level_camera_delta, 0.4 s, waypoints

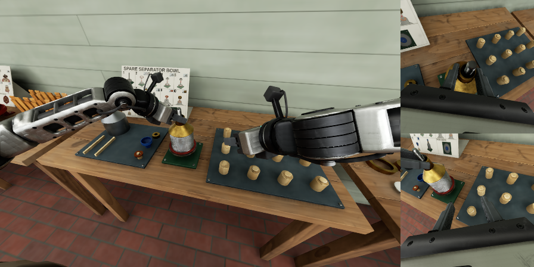R 108 253 289, -29 65 70, 92 0 38, 57. L -76 264 415, 55 65 53, 69 0 -72, 35. Camera 445, 0 63 78, 100 0 0

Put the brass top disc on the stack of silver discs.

R500500500500500500500 L500505499500500500537
